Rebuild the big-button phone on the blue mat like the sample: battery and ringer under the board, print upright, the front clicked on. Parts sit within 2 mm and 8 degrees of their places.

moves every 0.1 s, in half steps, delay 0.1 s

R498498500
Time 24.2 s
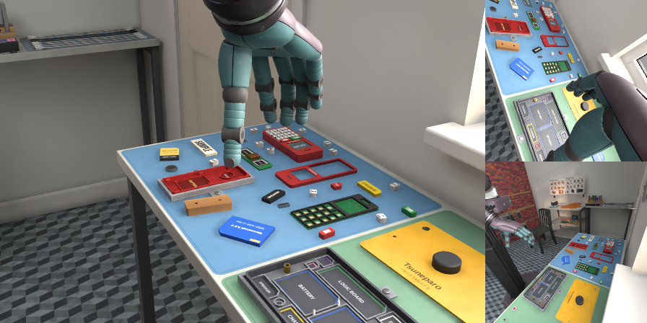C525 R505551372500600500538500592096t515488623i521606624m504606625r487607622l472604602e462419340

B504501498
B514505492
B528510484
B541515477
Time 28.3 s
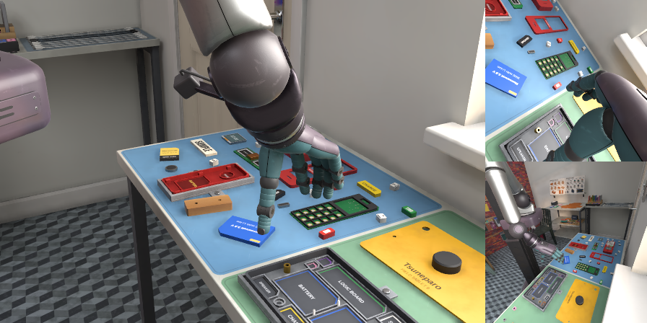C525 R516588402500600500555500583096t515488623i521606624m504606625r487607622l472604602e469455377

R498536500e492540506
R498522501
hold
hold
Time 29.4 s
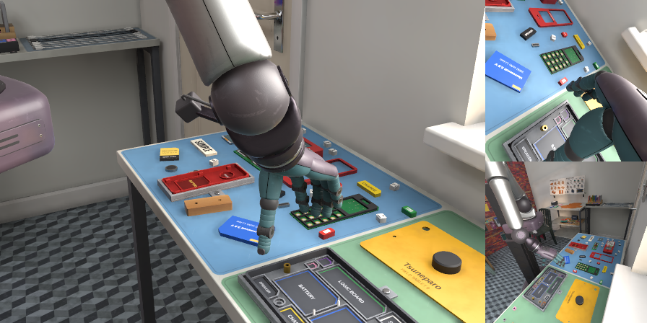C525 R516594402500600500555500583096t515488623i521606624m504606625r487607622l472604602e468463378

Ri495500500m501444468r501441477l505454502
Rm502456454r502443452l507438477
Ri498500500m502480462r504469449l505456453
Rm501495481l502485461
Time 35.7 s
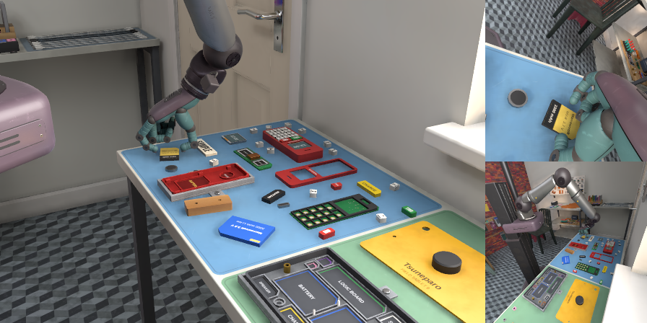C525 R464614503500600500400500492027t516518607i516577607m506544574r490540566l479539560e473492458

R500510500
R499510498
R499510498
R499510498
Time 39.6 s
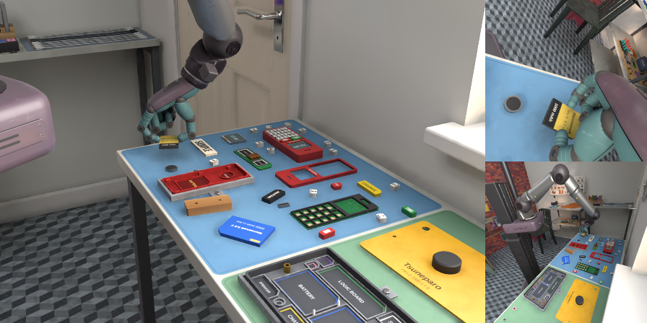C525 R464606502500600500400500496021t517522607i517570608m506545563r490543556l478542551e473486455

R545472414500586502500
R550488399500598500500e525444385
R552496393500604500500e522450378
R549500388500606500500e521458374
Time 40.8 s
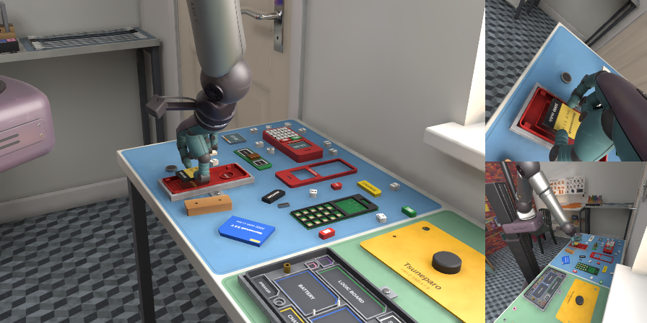C525 R479610468500600500456499590021t517522607i517570608m506545563r490543556l478542551e486478410

hold
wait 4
R498500501
hold
hold
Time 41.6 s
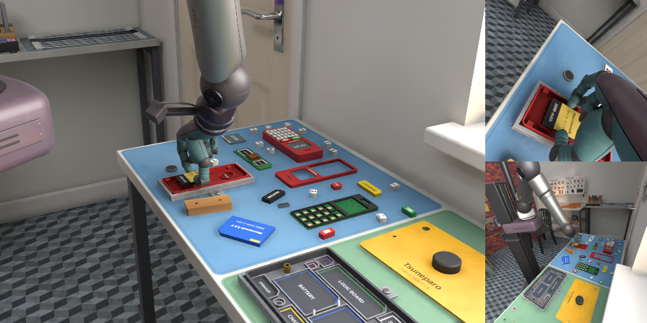C525 R479611468500600501456499590021t517522607i517570608m506545563r490543556l478542551e487479410

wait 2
R498500500
R496502499
R496504499
R498506500
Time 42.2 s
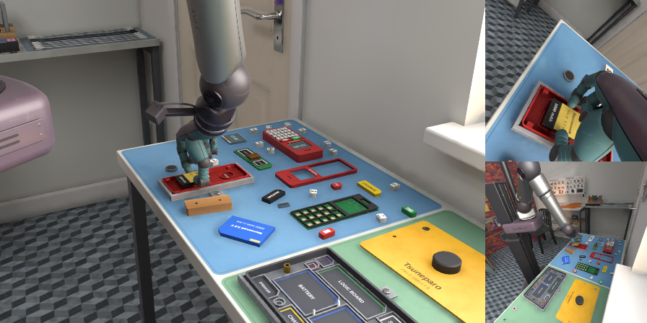C525 R479611468500600501456499590021t517522607i517570608m506545563r490543556l478542551e487479410

hold
R500504500
R498502500498500500500
hold
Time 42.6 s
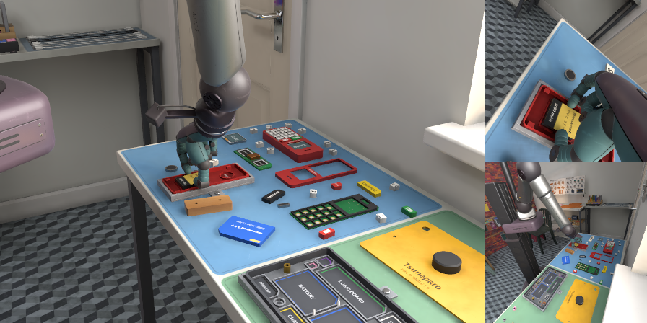C525 R479612468500600501456499590021t517522607i517570608m506545563r490543556l478542551e487480410

hold
hold
R499500498
R499498498
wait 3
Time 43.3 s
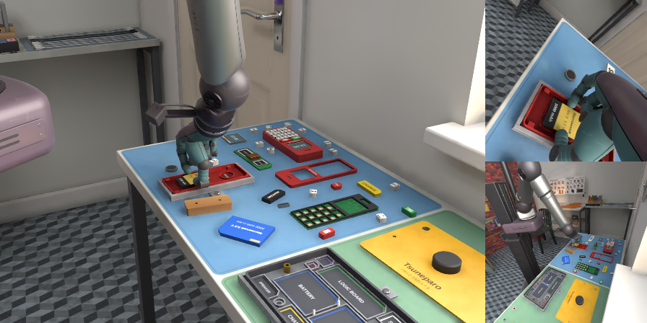C525 R479612468500600500456500590021t517522607i517570608m506545563r490543556l478542551e487480411

hold
R498500500
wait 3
Rt499505498i501494498
Rt500502499i501498499
Rt500499500i500501500
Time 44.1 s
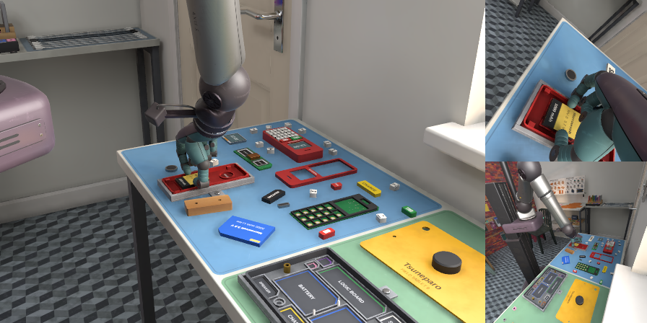C525 R479612468500600500456500590021t517522607i517570608m506545563r490543556l478542551e487480411

Rt500497500i499502500
Ri499502500
hold
Ri500502500
Ri500503500
R498496500
R498490500i500503501
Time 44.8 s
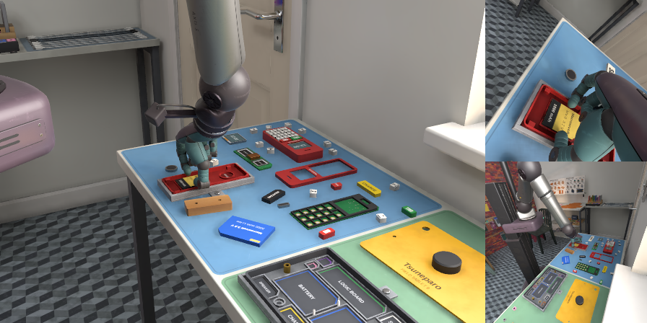C525 R479612468500600500456500590023t517520607i517571607m506545563r490543556l478542551e487480411

R498482500i500504501
R498464500
R496448501502496500500t500504500i500498501m500499511r500497510l501497509
R495440505500486500500i500495500
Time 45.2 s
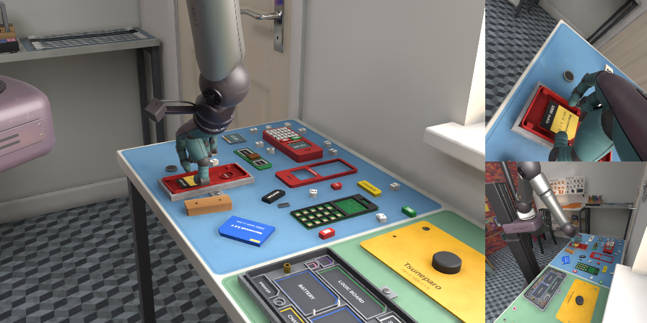C525 R479610468500600500456500590025t517519607i517574608m506545563r490543556l478542551e486478411

R491444512500470500500t500505499i500495499e457452543
R484460523500446500500t500501499l500500501e464470568
R478478534500424500500t500503499i501496498m500500499r500500499l500501498
R472490541500408500500t499498500i500499500m500500501r500500501l500501500
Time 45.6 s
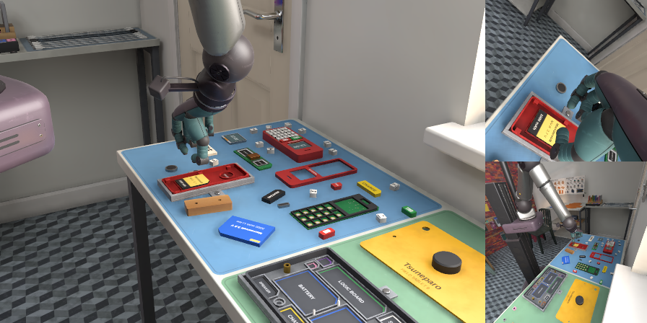C525 R478601470500600500445500583016t517525606i517568608m506544574r490540566l479539560e480470416

R469496544500402500500t500501499i500497499m500500499r500500499l500500499
R470498542500398500500t500501501i499501501m500500501r500500501l500500501
R468498542500398500500
R468500542500398500500t500500501e478530593
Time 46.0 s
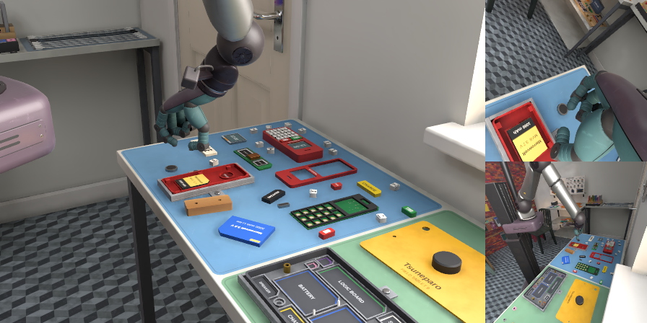C525 R474600477500600500410500545014t517526606i517566607m506544573r490540565l478539559e478473430

R468500542500400500500i500501500
R471506536500412500500
R475514529500426500500
R481528518500450498500
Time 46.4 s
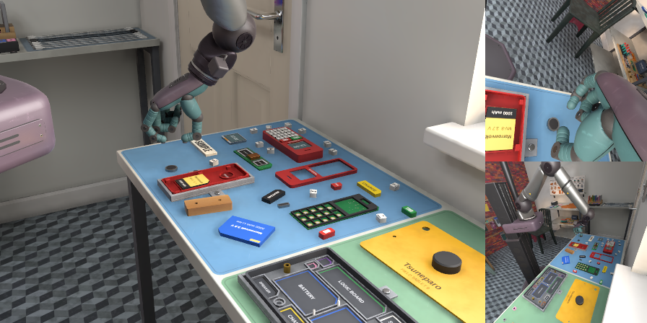C525 R469600484499600501400500490015t517526607i517568608m506544574r490540566l478539560e475477444

R489538510500472498500
R495538503
R498528500500496500500
R499516498
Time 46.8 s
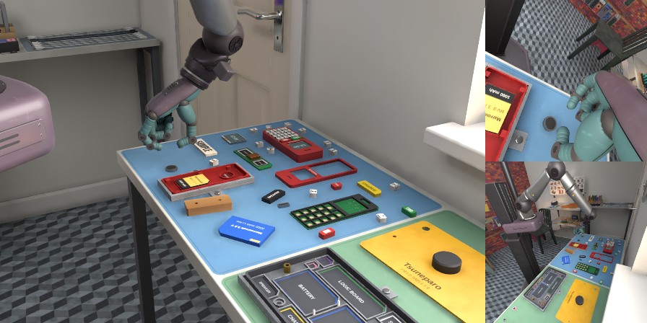C525 R467606487500600500405500469015t517526607i517568608m506544574r490540566l478539560e474483450

R499506498
hold
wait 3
R499510498
R499520498
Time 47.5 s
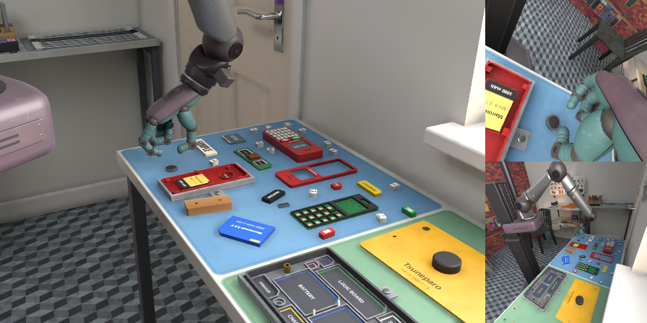C525 R467608487500600500405500468015t517526607i517568608m506544574r490540566l478539560e474484451

R499530498
R499532498
R499530498500502500500
R499522498
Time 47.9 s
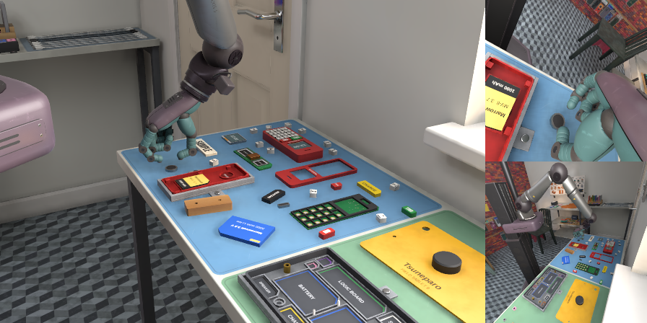C525 R466612486500600500405500468015t517526607i517568608m506544574r490540566l478539560e475487452

R499516498
hold
R500504500
hold
